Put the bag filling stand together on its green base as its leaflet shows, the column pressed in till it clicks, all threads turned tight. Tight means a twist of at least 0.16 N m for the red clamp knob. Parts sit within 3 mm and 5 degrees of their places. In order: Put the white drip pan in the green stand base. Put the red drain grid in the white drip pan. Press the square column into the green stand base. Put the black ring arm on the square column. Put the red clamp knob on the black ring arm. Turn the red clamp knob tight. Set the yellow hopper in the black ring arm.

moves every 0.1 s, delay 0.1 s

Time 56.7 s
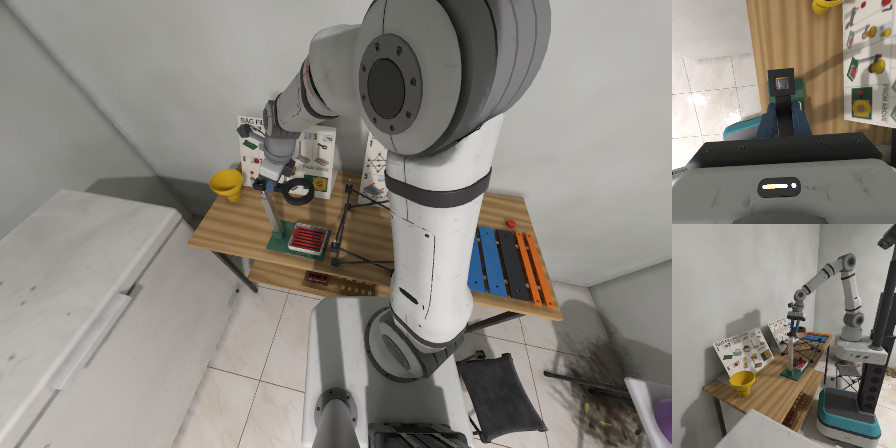C556 R454621364467594508523500597021e519517295

R500505500
R500505500
R500506500
R500506500
R501506499
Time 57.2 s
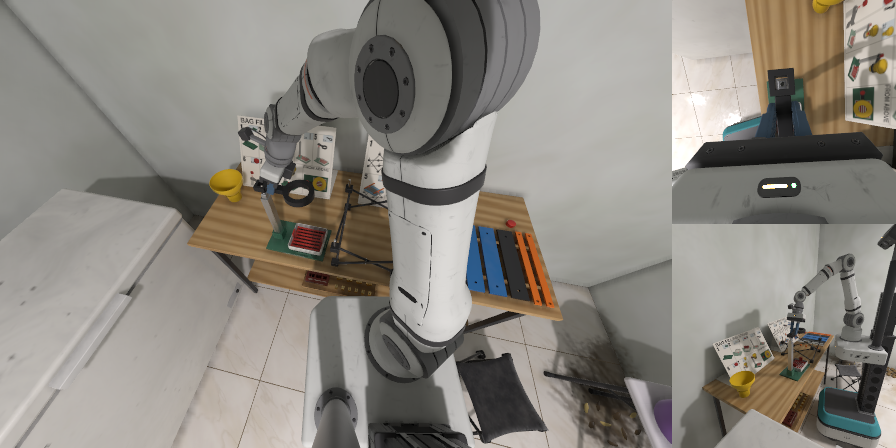C556 R454624364466594508523500597021e518517296

R501505499
R500505500
R500505500
R500505500
R500505500
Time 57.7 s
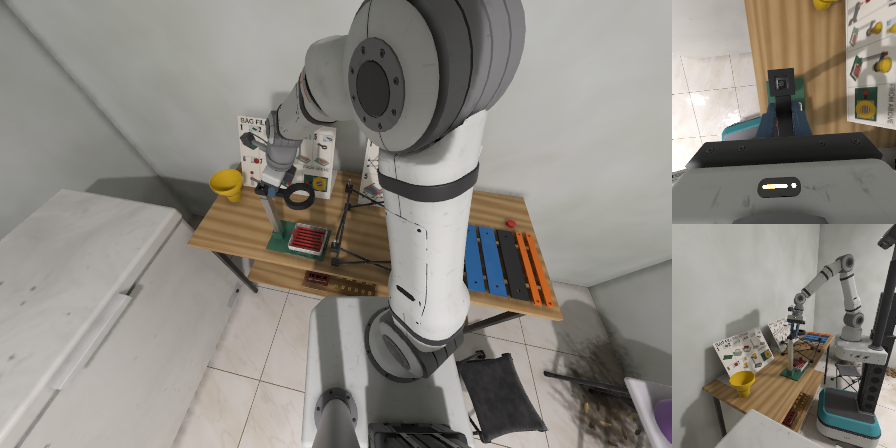C556 R454627364467594508523500597021e517518297

R500505500
R500506500
R501505500
R501505500
R500505500
